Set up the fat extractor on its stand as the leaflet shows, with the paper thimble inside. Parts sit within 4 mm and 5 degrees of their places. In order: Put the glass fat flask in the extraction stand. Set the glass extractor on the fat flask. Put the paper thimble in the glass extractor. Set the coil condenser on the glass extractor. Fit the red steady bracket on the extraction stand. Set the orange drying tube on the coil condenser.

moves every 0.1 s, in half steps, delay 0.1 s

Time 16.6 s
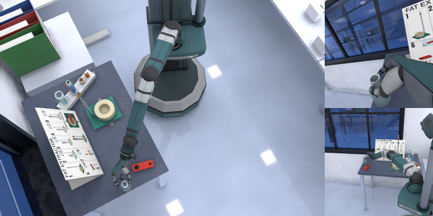C571 R440967306531554422407500463018t516523624i516570625m506544574e477903434

Rt499504500i499495500
Rt499500500i499500500
Rt501509498i501492498m500500499
Rt502517495i503483495m500500497
Rt502524492i503477492
Rt502522493m500500497
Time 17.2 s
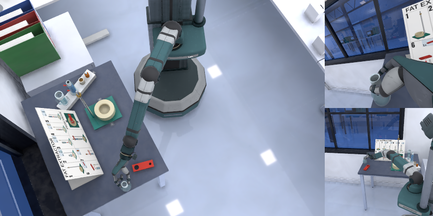C571 R440967306531554422407500463014t515527624i515567625m506544572e477903434

R500496502t502523493i503477492m500500497
R497480512m500500497
R491464526500502500500m500500497
R485460555500504500500
R478468579500506500500m500500497
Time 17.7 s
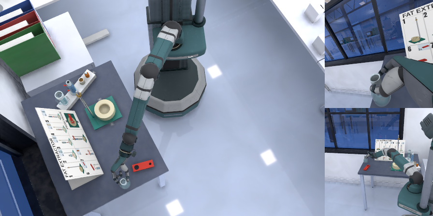C571 R438961313530554421407500465014t515527624i515567625m506544567e476893438

R476474591500508500500
R474476595502508500500m500500497
R476478595502508500500
R478476597502508500500
R480474595500510500500m500501498
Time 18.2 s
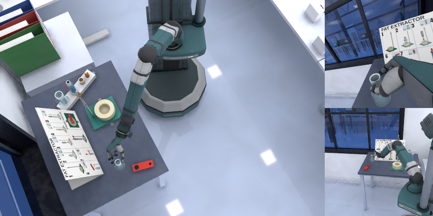C571 R431954339523554419404500472014t515527624i515567625m507544564e475871451

R482470595500510500500
R482472595502510500500
R478476595502510500500
R474482595502512500500
R472488595500514500500
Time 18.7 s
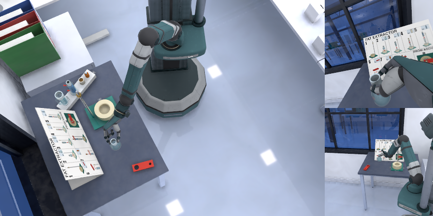C571 R425947365515554417402500482014t515527624i515567625m507545562e477857467

R470492595500514500500
R466494596502514500500
R464496596502516500500
R467498598500516500500
R467502598500518500500
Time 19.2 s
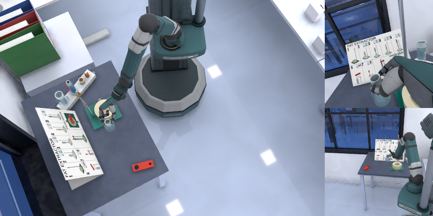C571 R415945394502554416400500498014t515527624i515567625m507545562e477850479

R464504596500518498500
R466506590500518500500
R470508579500516500500
R477514559502512500500t501523493
R484518537502508500500
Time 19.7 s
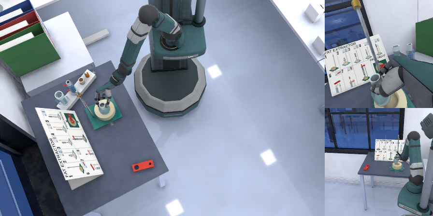C571 R408948414490554417401500511014t515527624i515567625m507545562e477847487

R491514518
hold
hold
hold
R500500500
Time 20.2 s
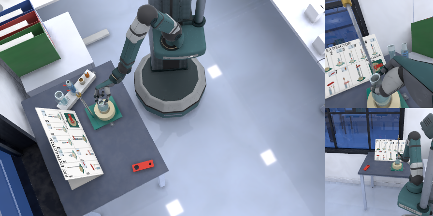C571 R407949415490555417401500513014t514527624i515567625m507545562e475847487

R500504498
R500508498
R500510498
R500510498
R500510498
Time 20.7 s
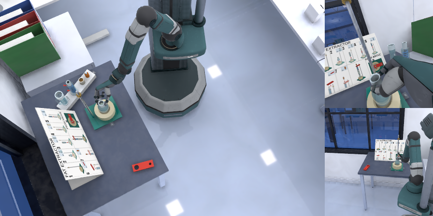C571 R407951415490555417401500512014t514527624i515567625m507545562e474849485

R500510498
R500510500
R500510500
R500512500
R500512500
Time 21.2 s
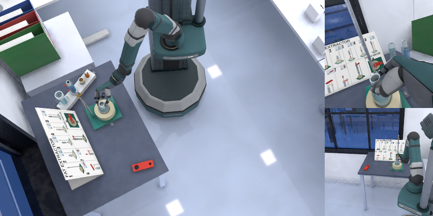C571 R407954415490555417401500512014t514527624i515567625m507545562e472850484

R500510500
R500508500
R500510500
R500512502
R500510502
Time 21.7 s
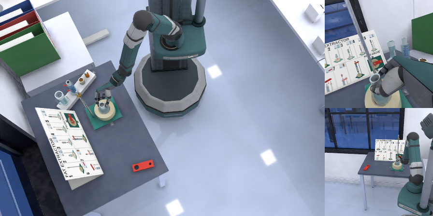C571 R407958415490555417401500512014t514527624i515567625m507545562e470852482

R500508500
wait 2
Rt501517495i503482495
Rt500506499i501494499
Rt500499500i500501500
Rt500497500i500503500
Rt500495500i500505500
Rt500491500i500508500m500499505
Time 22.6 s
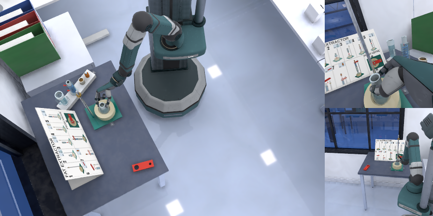C571 R407958415490555417401500512018t515524624i515570625m507545562e469852481

Rt500493500i500506500m500499506
Rt500497500i500503500m500500506
Rm500500506
Rm500500506
R500496502t500495500i500505500
